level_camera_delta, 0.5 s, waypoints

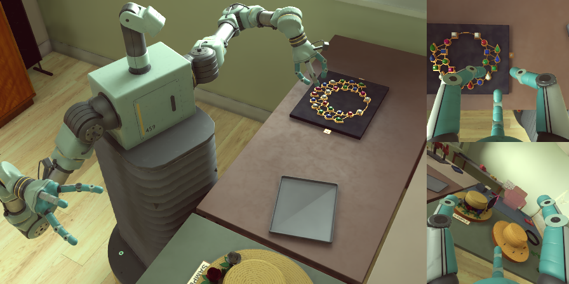R -388 928 766, 90 7 -44, -44 -5 -90, 142, tips 0 -82 147, 71 41 147, -71 41 147. L 310 1051 1439, 41 87 -27, -7 -26 -96, 50, tips 0 33 146, 29 -17 147, -29 -17 146. Base. Camera 1222, -4 68 73, 100 6 0

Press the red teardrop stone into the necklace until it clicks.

R500500500 L500501498499500498501t500499501i500500500m500500500 B500500500
